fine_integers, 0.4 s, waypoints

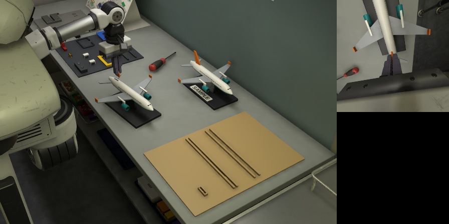R 603 404 142, -1 -2 -100, -99 -15 1, 3. Base. Camera 110 -750 907, 42 67 -61, 85 -52 0
60295,40449,14170,23742,-20315,74,292,0,0,0

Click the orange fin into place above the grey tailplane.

60395,42122,12499,23779,-20330,21,48,-5,7,0
